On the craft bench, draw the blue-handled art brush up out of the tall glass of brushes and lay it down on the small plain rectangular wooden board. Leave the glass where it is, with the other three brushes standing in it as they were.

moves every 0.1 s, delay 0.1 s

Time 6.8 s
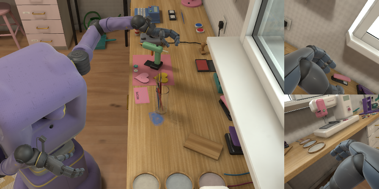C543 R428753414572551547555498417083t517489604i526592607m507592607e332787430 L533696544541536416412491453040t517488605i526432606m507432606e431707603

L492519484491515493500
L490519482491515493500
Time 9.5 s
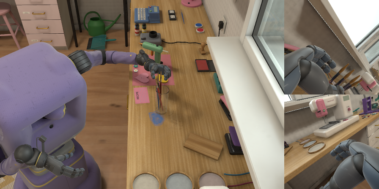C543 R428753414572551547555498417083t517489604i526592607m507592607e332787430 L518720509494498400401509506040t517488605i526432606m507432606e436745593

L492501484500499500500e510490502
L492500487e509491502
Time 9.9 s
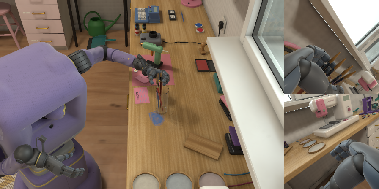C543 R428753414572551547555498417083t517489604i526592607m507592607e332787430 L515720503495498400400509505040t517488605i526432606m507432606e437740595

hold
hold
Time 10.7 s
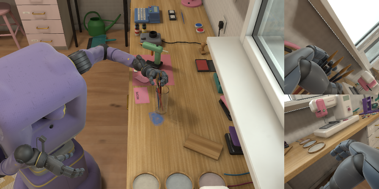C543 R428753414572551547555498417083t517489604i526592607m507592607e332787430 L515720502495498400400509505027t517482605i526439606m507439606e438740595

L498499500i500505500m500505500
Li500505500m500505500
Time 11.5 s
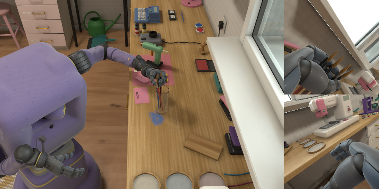C543 R428753414572551547555498417083t517489604i526592607m507592607e332787430 L515720503495498400400509505008t517474606i526450607m507450607e438740595

Lt500496500i500505500m500505500
Lt500495500i500504500m500502500
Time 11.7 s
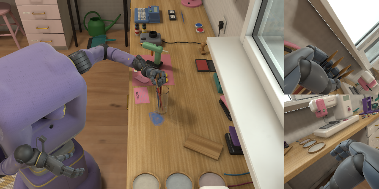C543 R428753414572551547555498417083t517489604i526592607m507592607e332787430 L515720503495498400400509505004t517473606i526453607m507453607e438740595

Lt500497499i500502499m500501499
Lt500492497i500504497m500502498
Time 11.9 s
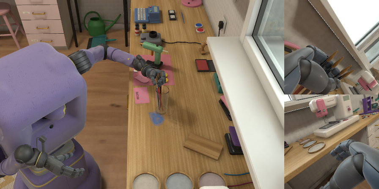C543 R428753414572551547555498417083t517489604i526592607m507592607e332787430 L515720503495498400400509505003t517472606i526453607m507453607e438740595

Lt501488495i500508495m500504497
L498499500t501488496i500508496m500504498
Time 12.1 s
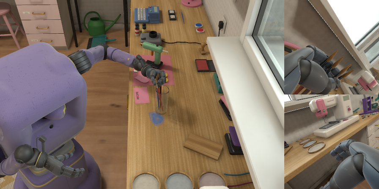C543 R428753414572551547555498417083t517489604i526592607m507592607e332787430 L515720503495498400400509505002t517471605i526454606m507453606e438740595

L497492500m500504498
L497484500
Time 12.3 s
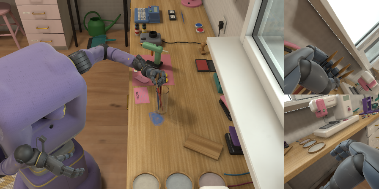C543 R428753414572551547555498417083t517489604i526592607m507592607e332787430 L515719503495498400400509505001t517470605i526454606m507454606e438739595

L496475500501500500500
L495467501
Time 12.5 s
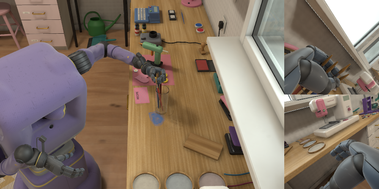C543 R428753414572551547555498417083t517489604i526592607m507592607e332787430 L515714503495499400400509505001t517470605i526454606m507454606e439733597

L494459500
L494453500
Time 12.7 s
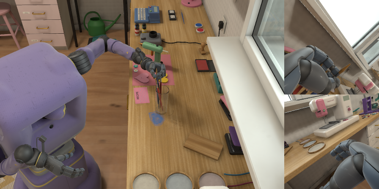C543 R428753414572551547555498417083t517489604i526592607m507592607e332787430 L514705503495499400400508505001t517470605i526454606m507454606e440724599

L494451500
L493450500
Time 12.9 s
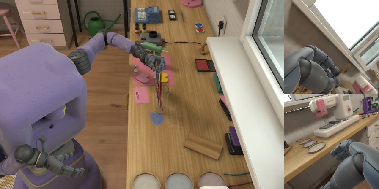C543 R428753414572551547555498417083t517489604i526592607m507592607e332787430 L513695503495499400400508505001t517470605i526454606m507454606e440715600

L493451500e509477498
L494451500
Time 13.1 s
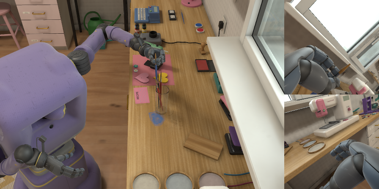C543 R428753414572551547555498417083t517489604i526592607m507592607e332787430 L512684503495499400400508505001t517470605i526454606m507454606e441708601

L495454500
L494460500
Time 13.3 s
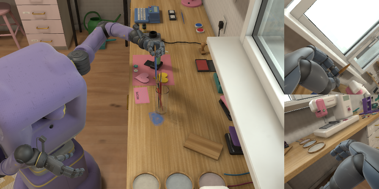C543 R428753414572551547555498417083t517489604i526592607m507592607e332787430 L511674503495499400400508505001t517470605i526454606m507454606e442705600

L495470500
L496480500
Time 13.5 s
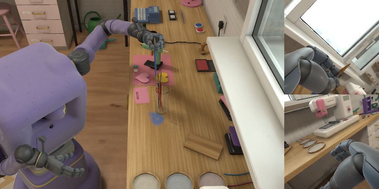C543 R428753414572551547555498417083t517489604i526592607m507592607e332787430 L510667504495499400400508505001t517470605i526454606m507454606e444703599

L497490500
hold
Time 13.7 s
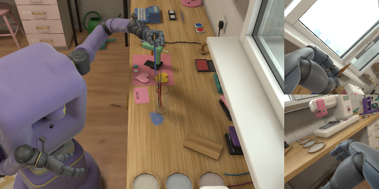C543 R428753414572551547555498417083t517489604i526592607m507592607e332787430 L510665504495499400400508505001t517470605i526454606m507454606e444703599

hold
L498500499
L499500498500501499500
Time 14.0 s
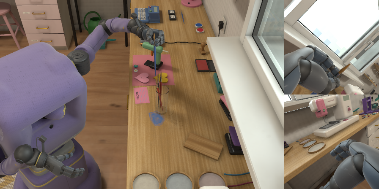C543 R428753414572551547555498417083t517489604i526592607m507592607e332787430 L510665504495499400400508505001t517470605i526454606m507454606e444703599

L502500491500504498500
L507501483500507496500
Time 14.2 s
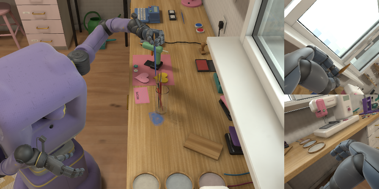C543 R428753414572551547555498417083t517489604i526592607m507592607e332787430 L510665503494499400401509506001t517470605i526454606m507454606e447704598

L514501471501510494500
L519501461501512493500
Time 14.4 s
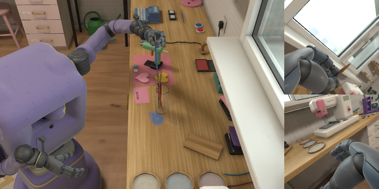C543 R428753414572551547555498417083t517489604i526592607m507592607e332787430 L513665499488499401402513512001t517470605i526454606m507454606e455706594

L521501454502513492500
L520501452504513492500
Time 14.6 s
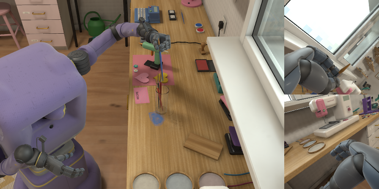C543 R428753414572551547555498417083t517489604i526592607m507592607e332787430 L518665490478501403404518522001t517470605i526454606m507454606e467706587

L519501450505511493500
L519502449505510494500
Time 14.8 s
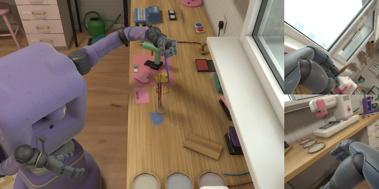C543 R428753414572551547555498417083t517489604i526592607m507592607e332787430 L522666479468506405408522532001t517470605i526454606m507454606e476705578

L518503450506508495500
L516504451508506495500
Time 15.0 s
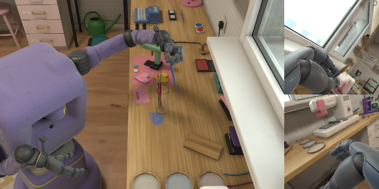C543 R428753414572551547555498417083t517489604i526592607m507592607e332787430 L527667468462512408411524540000t517466604i526457605m507457605e484704568

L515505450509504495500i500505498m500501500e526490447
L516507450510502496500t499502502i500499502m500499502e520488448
